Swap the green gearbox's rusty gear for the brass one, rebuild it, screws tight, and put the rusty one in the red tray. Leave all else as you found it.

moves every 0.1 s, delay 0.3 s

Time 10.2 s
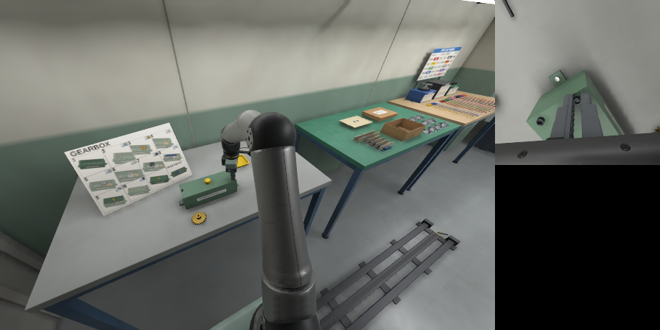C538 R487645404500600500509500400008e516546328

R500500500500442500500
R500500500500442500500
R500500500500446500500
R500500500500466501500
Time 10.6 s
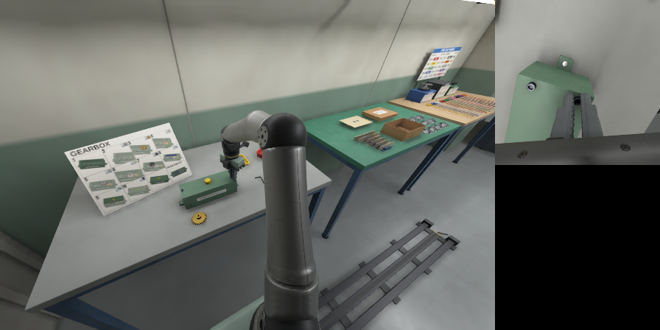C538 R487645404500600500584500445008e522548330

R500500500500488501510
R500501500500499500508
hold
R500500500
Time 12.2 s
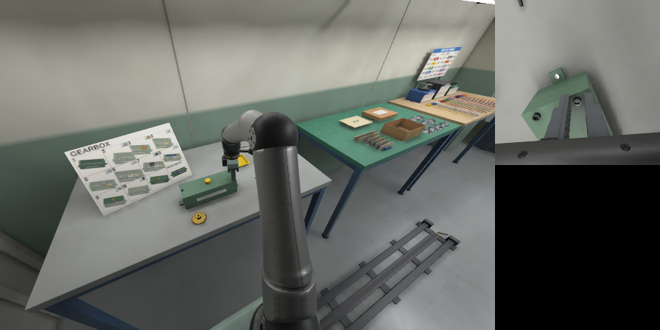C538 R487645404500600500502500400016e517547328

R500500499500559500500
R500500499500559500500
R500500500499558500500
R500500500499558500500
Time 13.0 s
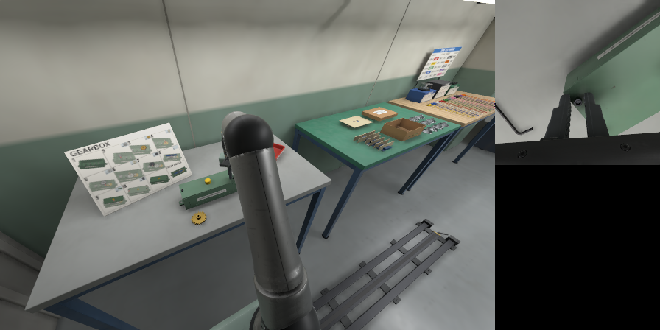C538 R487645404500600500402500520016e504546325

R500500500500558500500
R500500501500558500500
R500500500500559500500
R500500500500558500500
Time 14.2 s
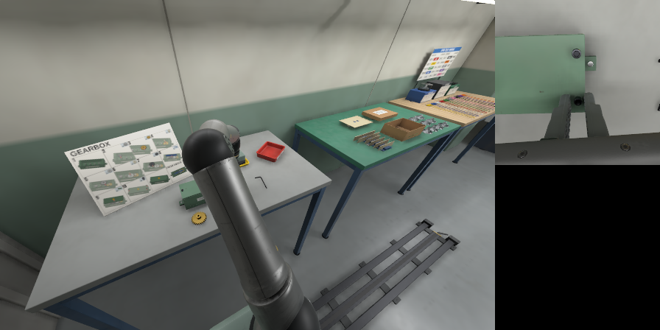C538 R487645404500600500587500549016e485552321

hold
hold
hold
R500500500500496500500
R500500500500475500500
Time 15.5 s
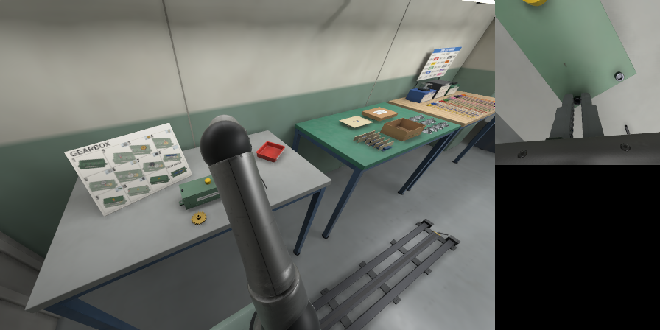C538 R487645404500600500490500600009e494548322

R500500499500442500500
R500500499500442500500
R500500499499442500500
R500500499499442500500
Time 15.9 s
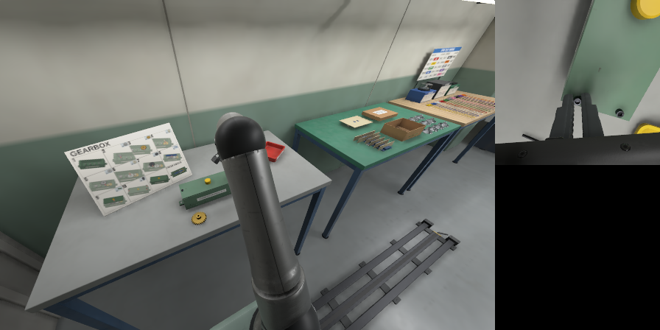C538 R487645404500600500416500555009e501547324

R500500499500441500500
R500500499500441500500
R500500499500442500500
R500500499500442499500
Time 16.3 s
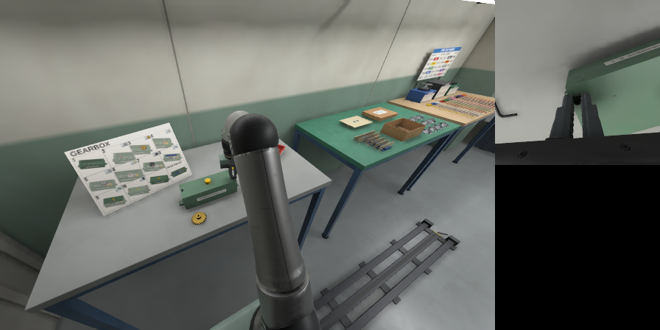C538 R487645404500600500405500469009e507546325

R500500499500442499500
R500500499499442500500
R500500499499441500500
R500500499500441500500
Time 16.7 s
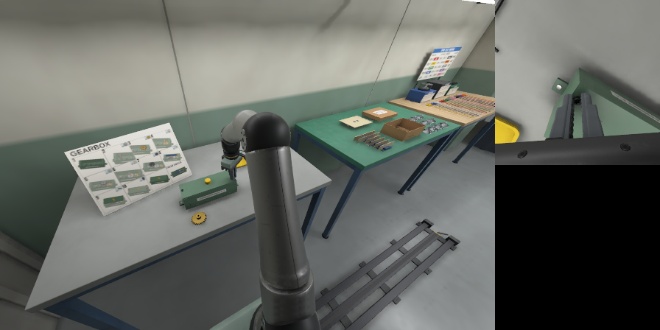C538 R487645404500600501465501406009e513546327

R500500500500442500500
R500500500499442500500
R500500500500442500500
R500500500500442500500
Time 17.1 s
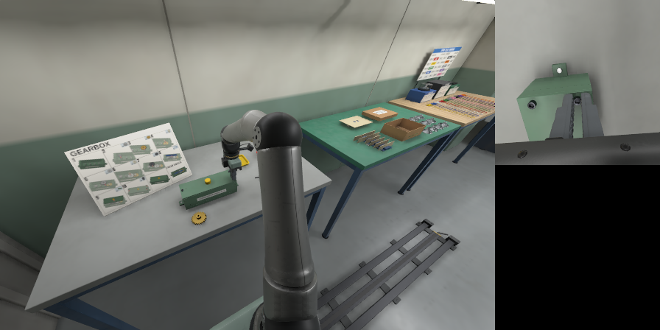C538 R487645404500600501552500415009e519547329

R500500500500446500500
R500500500500466501500
R500500500500488501510
R500500500500499500507
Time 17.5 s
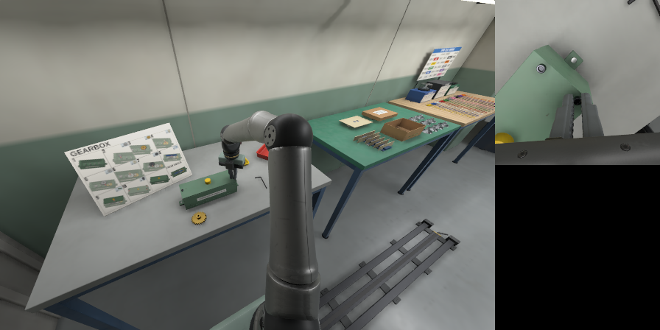C538 R487645404501600500599499486009e526548331

hold
hold
R500501500500504500500
R500501500500525500500
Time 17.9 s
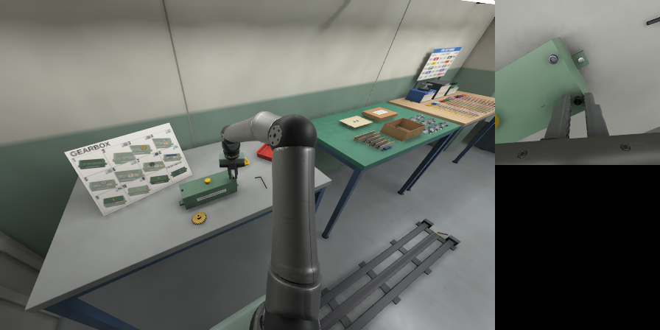C538 R487645404500600500600500506016e528549332

R500500500500547500500
R500499500500556500500
R500500500500558500500
R500500500500559500500
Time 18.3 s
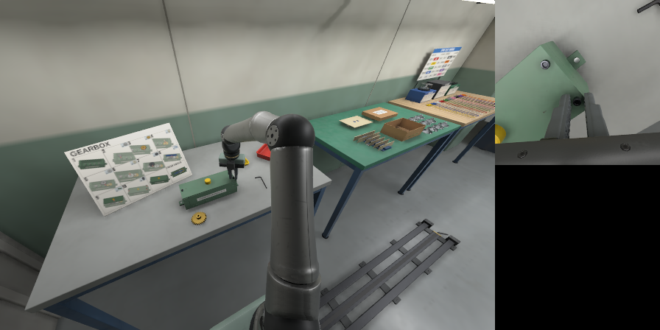C538 R487645404500600500598500479016e527549332

R500500500500558500500
R500500500500558500500
R500500500500559500500
R499500500500558500500
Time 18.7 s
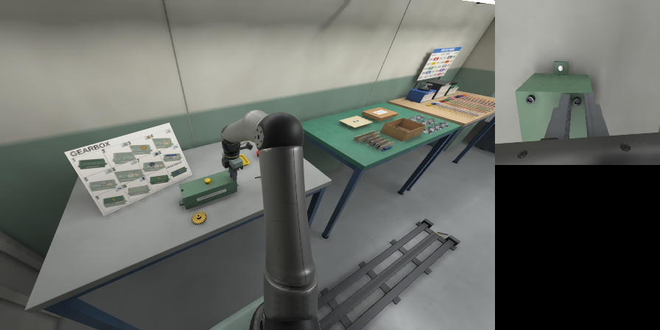C538 R487645404500600500545500411016e520547329

R500500500500558500500
R500500500500558500500
R500500500500559500500
R500500500500559500500
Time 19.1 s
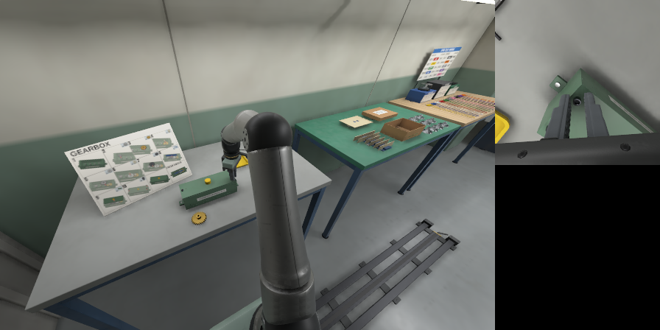C538 R487645404500600500459500409016e514546327

R500500500500558500500
R500500499500558500500
R500500500500559500500
R500500500500559500500
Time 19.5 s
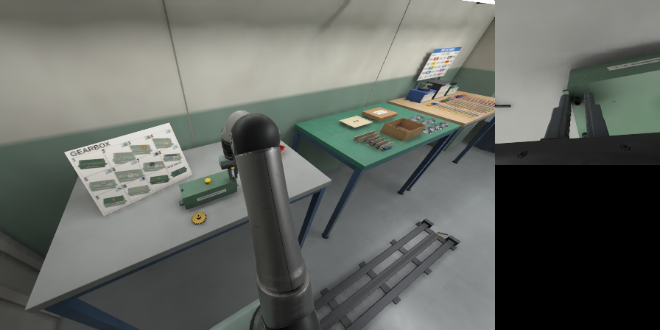C538 R487645404500600500403500476016e508546325

R500500500500558500500
R500500500500558500500
R500500500500558500500
R500500500500559500500
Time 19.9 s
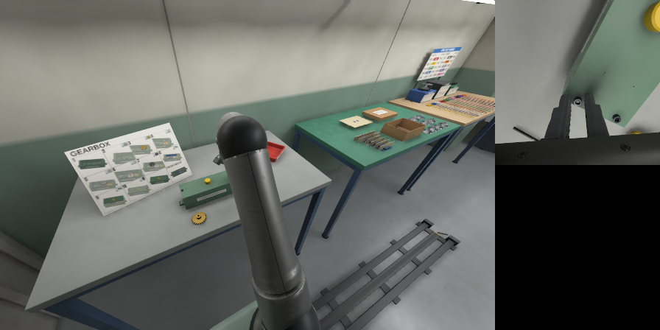C538 R487645404500600500421500561016e501547324

R500500500500558500500
R500500500501558500500
R499500500501558500500
R500500500500558500500
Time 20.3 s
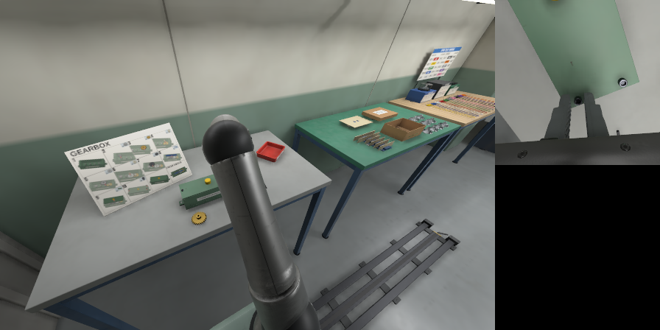C538 R487645404500600500498500600016e495548322

R500501500500554500500
R500500500500534500500
hold
hold
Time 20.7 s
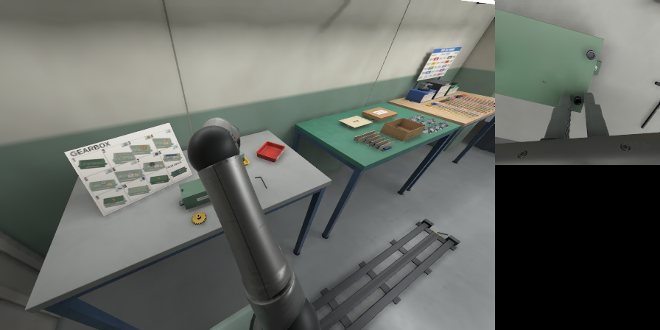C538 R487645404500600500576500565016e488550321

hold
R500500500500500500484
hold
hold
hold
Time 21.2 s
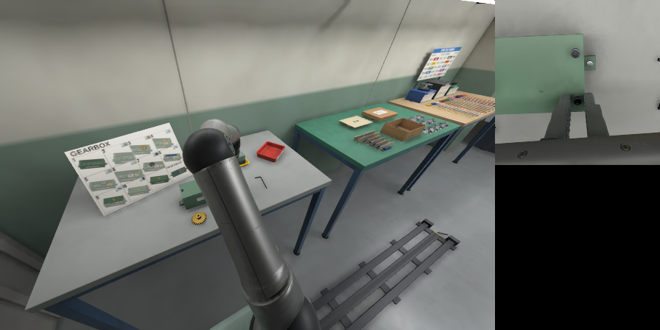C538 R487645404500600500587500549016e485551320

R500500500500496500500
R500501500500475500500
R500501500500453500500
R500501500500443500500
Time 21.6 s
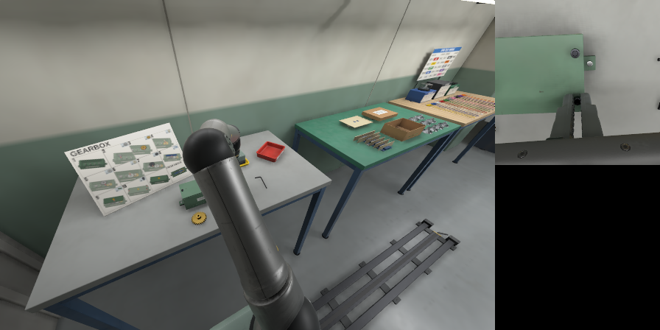C538 R487645404500600500587500549008e485551320

R500500500500441500500
R500500500500442500500
R500500500500442500500
R500500499499442500500
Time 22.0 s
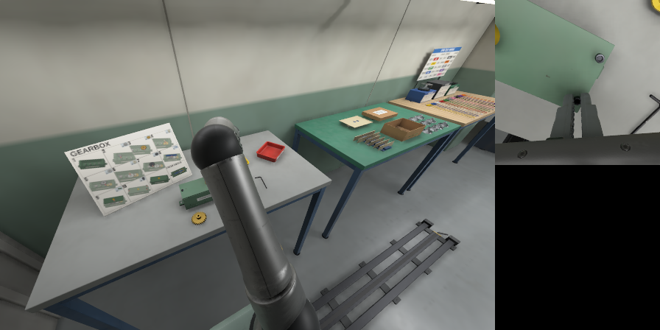C538 R487645404500600500544500590008e490549321

R500501499499442500500
R500500499499441500500
R500500499500441500500
R500500499500442500500
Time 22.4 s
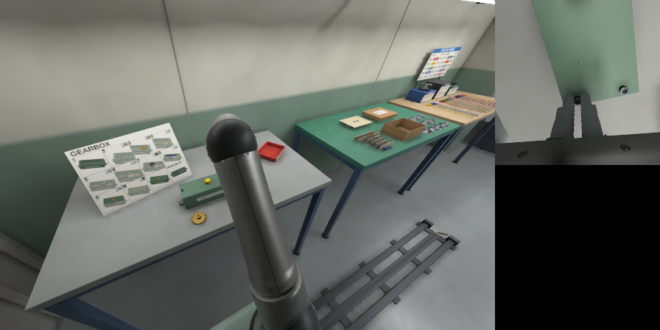C538 R487645404500600500458500591008e497547323

R500500499499442500500
R500500499499442500500
R500500499499442500500
R500500499500442500500
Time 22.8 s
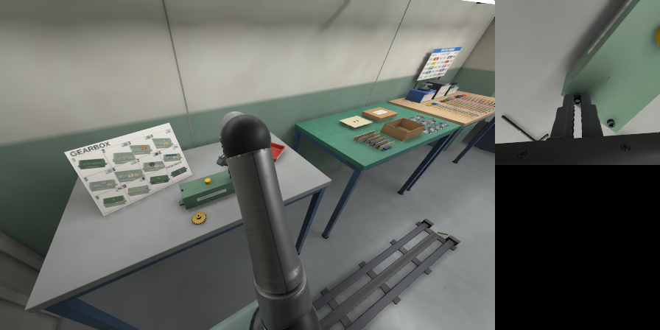C538 R487644404500600501403500524008e504546324

R500500499500442500500
R500500499500441500500
R500500499499441499500
R500500499500442499500
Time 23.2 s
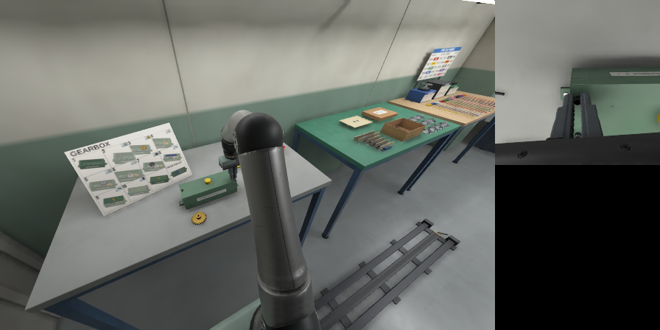C538 R487644404500600501420500439008e510546326

R500500499500442500500
R500500499499442500500
R500501500499441500500
R500501500500441500500
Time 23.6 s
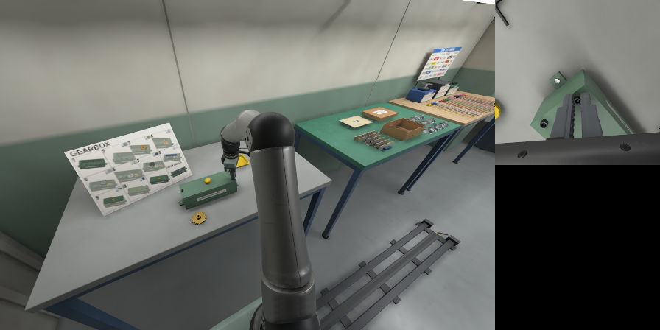C538 R487644404500600500498500400008e516546328

R500501500500442500500
R500501500500442500500
R500500500500446500500
R500500500499467500500
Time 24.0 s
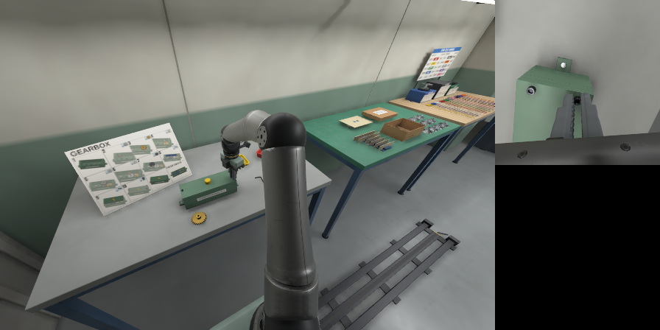C538 R487644404500600500577500437008e523548330

R500500500499489500510
R500500500500498500508
hold
hold
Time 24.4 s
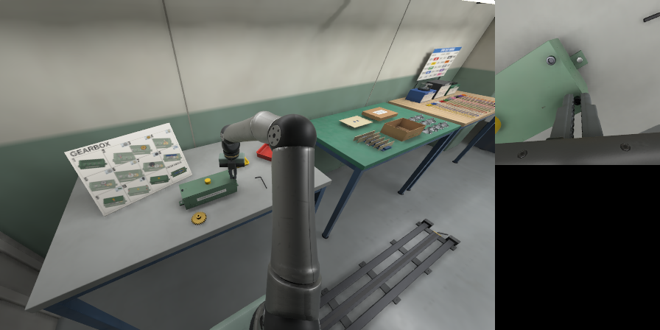C538 R487644404500600500600500504008e528549332

R500501500500504500500
R500501500500525500500
R500500500500547500500
R499499500500557500500
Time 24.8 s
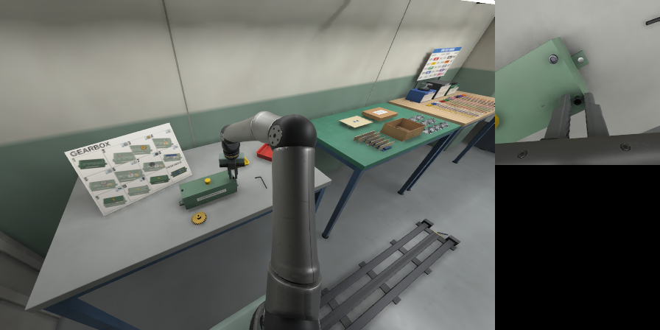C538 R487644404500600500600500506016e528549332

R500499500500558500500
R500500500500559500500
R500500500500559500500
R500500500500558500500
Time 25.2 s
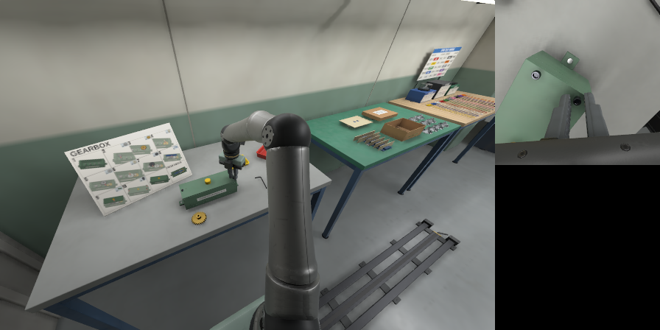C538 R487644404500600500586500449016e524548331

R500500500500558500500
R500500500500558500500
R500500500500559500500
R500500500500559500500
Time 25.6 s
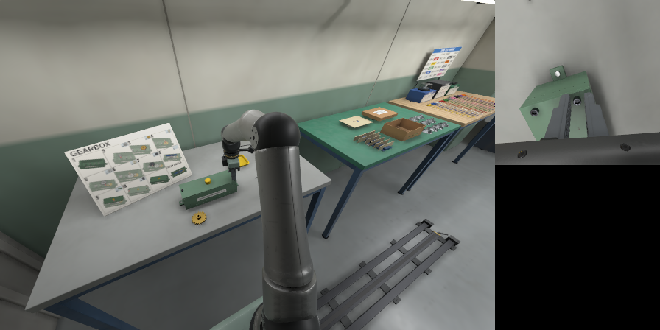C538 R487644404500600500513500401016e517547328

R500500500500558499500
R500500500500558500500
R500500500500558500500
R500500500500559500500
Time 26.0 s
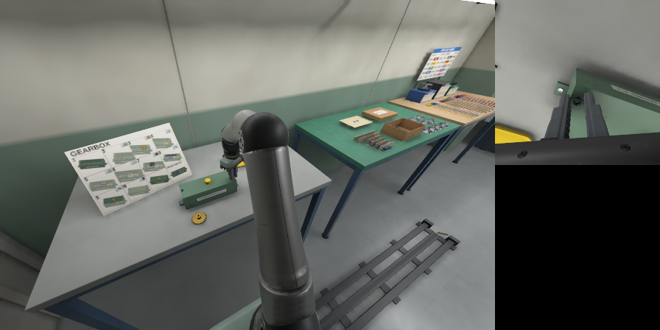C538 R487644404500600500431500428016e511546326

R499500500500559500500
R500500500500558500500
R500500500500558500500
R500501500500558500500
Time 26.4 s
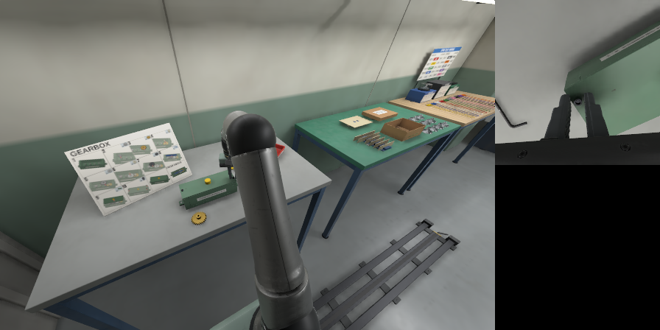C538 R487644404500600500400500509016e505546325

R500500500500558500500
R500500500500559500500
R500500500500559500500
R500500500500558500500
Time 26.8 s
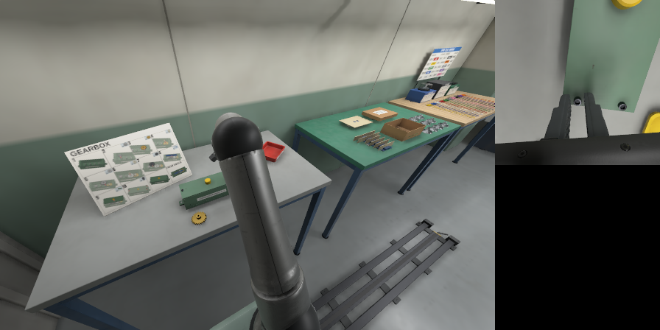C538 R487645404500600500445500583016e498547323

R500500500500558500500
R500500500500559500500
R500500500500554500500
R500500500500533500500
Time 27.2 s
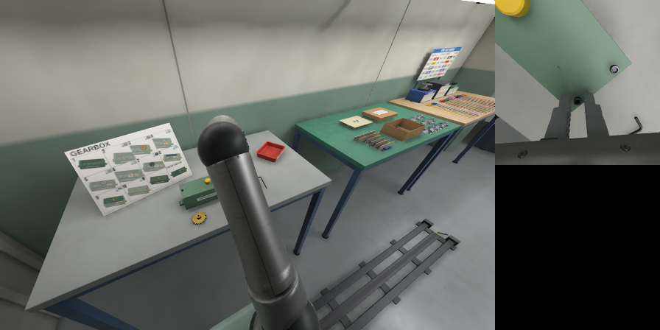C538 R487644404500600500530500595016e492549322

R500500500500512500500
hold
hold
R500500500500499499484
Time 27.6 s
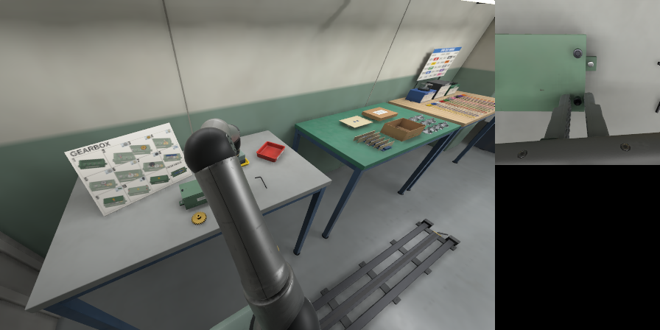C538 R487644404500600500586501550016e486551321

hold
hold
hold
R500500500500496500500
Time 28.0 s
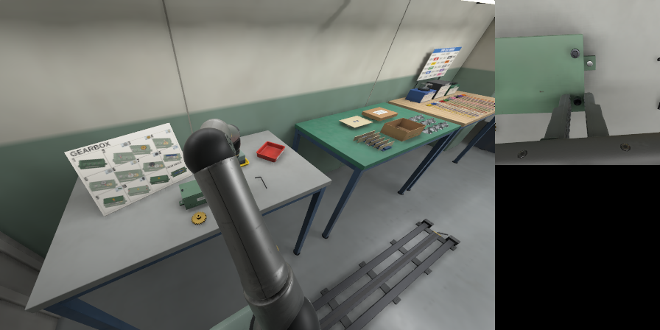C538 R487644404500600500587500549009e485551321

R500500500500475500500
R500500500500453500500
R500500500500444501500
R500500499500442501500
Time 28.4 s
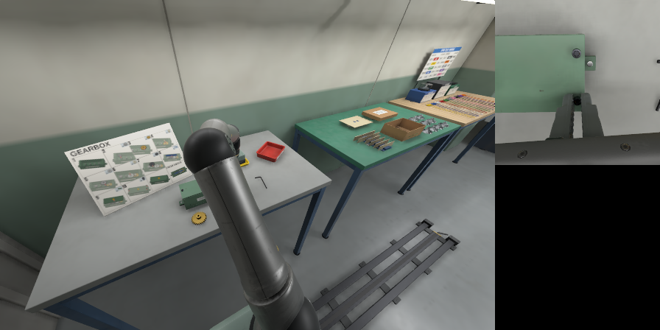C538 R487644404500600500583500556009e486551321

R500500499500442500500
R500500499500442500500
R500500499500441500500
R500500499499441500500
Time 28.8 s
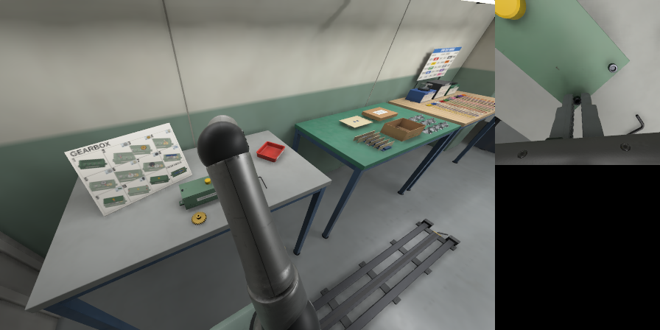C538 R487644404500600500513500599009e492549322

R500500499499442500500
R500500499500442500500
R500500499500442500500
R500500499499441500500
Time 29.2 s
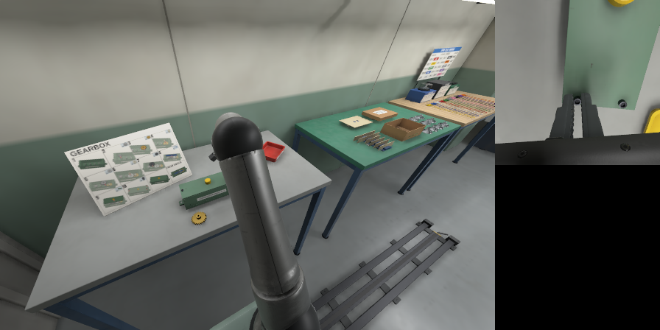C538 R487644404500600500430500572009e499547323

R500500499499441500500
R500500499500442500500
R500500499500442500500
R500500499499442500500
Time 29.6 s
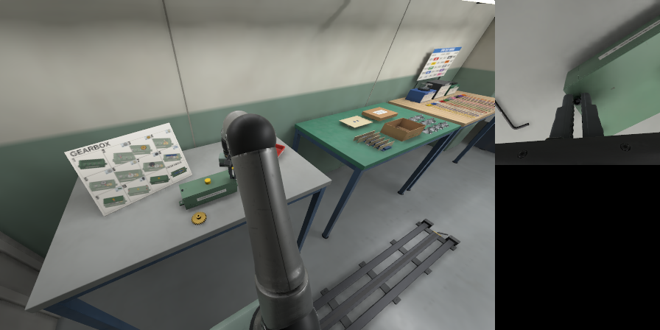C538 R487644404500600500400500490009e506546325

R500500499500442499500
R500501499500441500500
R500500499499441500500
R500500499499442500500
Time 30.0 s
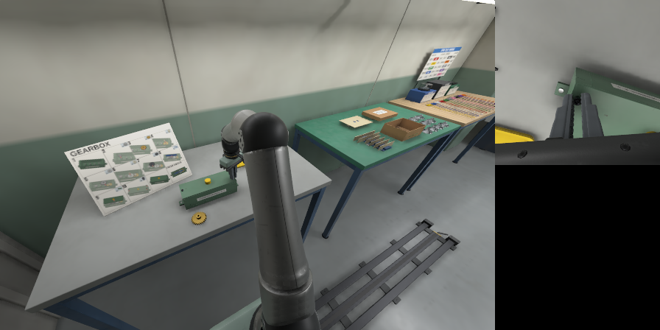C538 R487644404500600500445500416009e512546326

R500500499500442500500
R500500500500442500500
R500501499500442500500
R500501500500442500500
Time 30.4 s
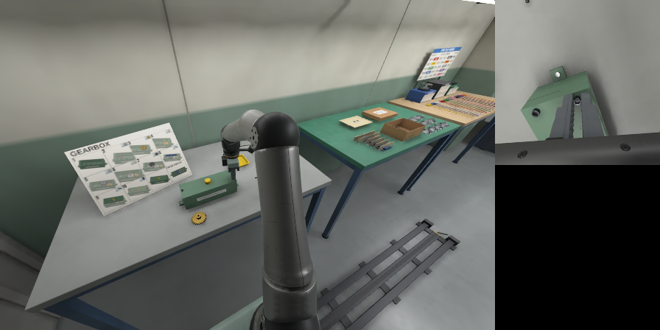C538 R487644404500600500531500405009e518547328

R500501500499441500500
R500501500499446500500
R500500500500467500500
R500501500500488500510
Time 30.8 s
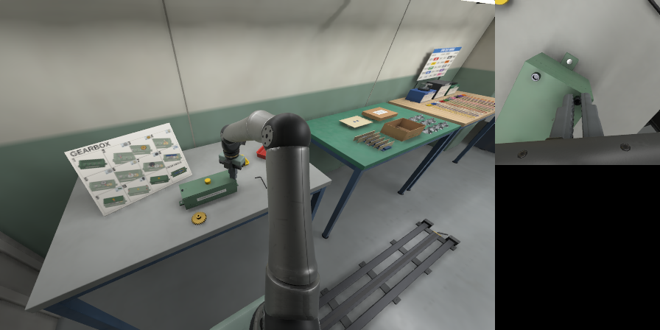C538 R487644404500600500594500465009e524548331

R500501500500498500507
hold
hold
R500499500500504500500
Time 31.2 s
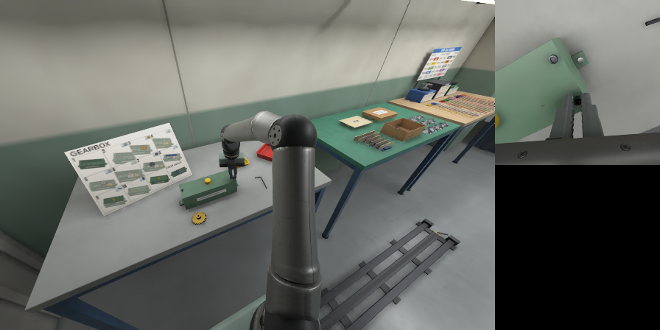C538 R487644404500600500600500506018e528549332

R500500500500525500500
R500500500500547500500
R499500500500556500500
R500499500500558500500
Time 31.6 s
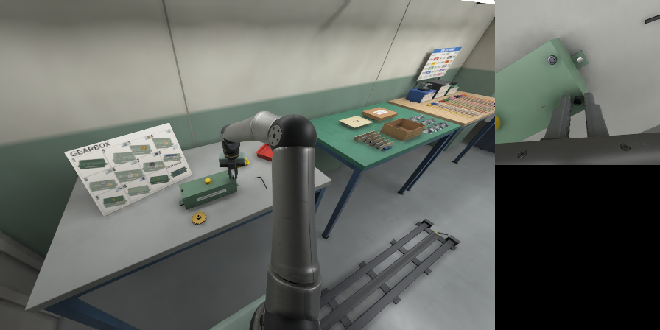C538 R487644404500600500600500498016e528549332

R500500500500558500500
R500500500500558500500
R500500500500558500500
R500500500500558500500
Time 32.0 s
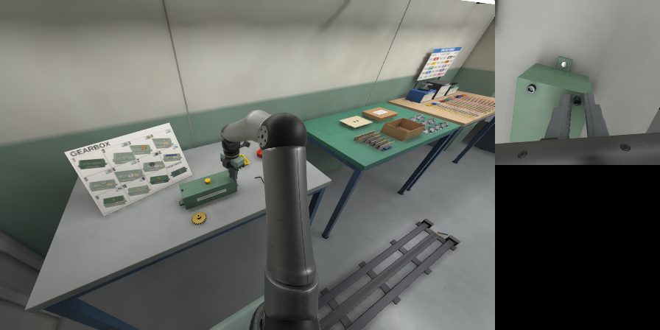C538 R487644404500600500565500424016e522548330

R500500500500558500500
R500500500500558499500
R500500500500558499500
R500500500500558500500
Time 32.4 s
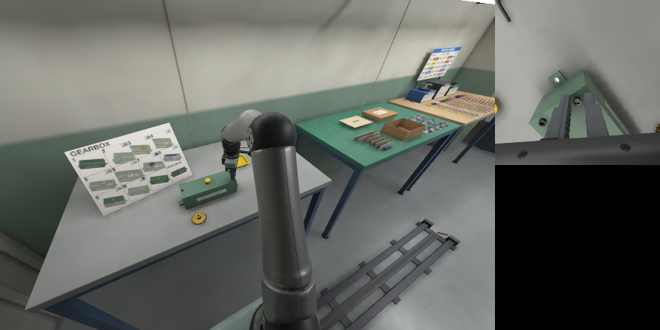C538 R487644404500600500481500402016e516546328

R500500500500559500500
R500500500500554500484
R500500500500533500500
R500500500500511500500
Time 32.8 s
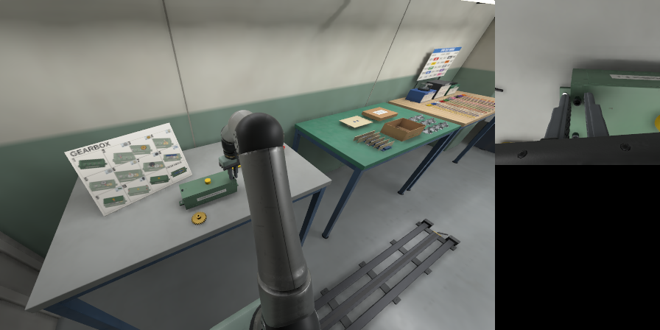C538 R487644404500600500411500454016e510546326

hold
R500500500500496500500
R500500500500475500500
R500500500500453500500
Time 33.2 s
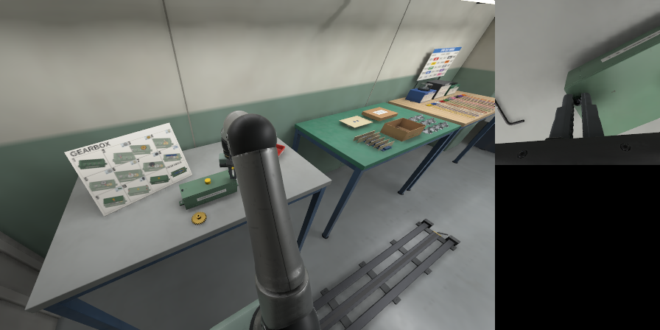C538 R487644404500600500400500493009e506546325

R500500500500444500500
R500500500500442500500
R500500500500442500500
R500500500500442500500
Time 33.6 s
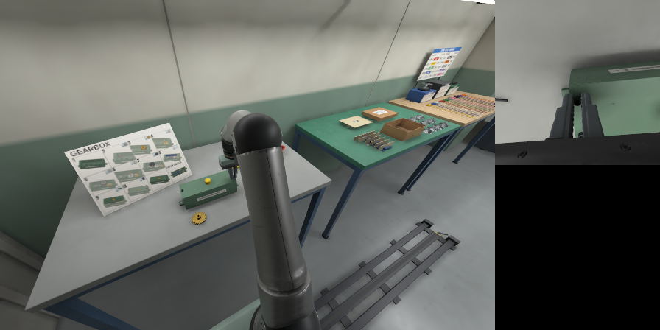C538 R487644404500600500415500447009e509546326

R500500500500442500500
R500500500500442500500
R500500499500442500500
R500500499500442500500
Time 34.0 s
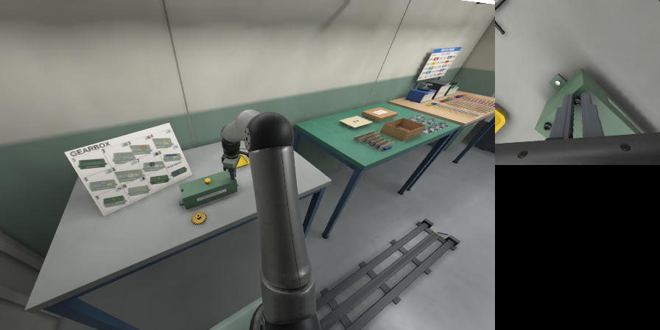C538 R487644404500600500488500401009e515546327

R500500499500442500500
R500500500500441500500
R500499500499442500500
R500498500500446500500
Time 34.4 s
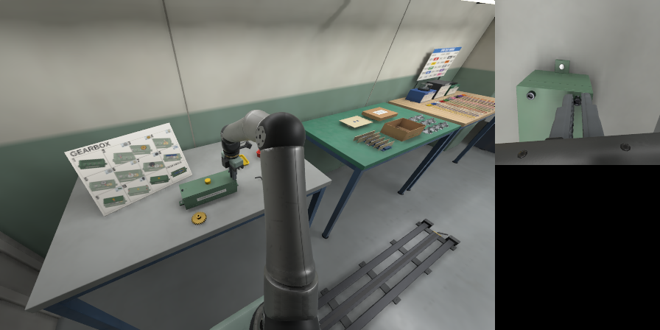C538 R487644404500600500570500428009e521547329

R500498500500467500500
R500499500500489500500
hold
hold
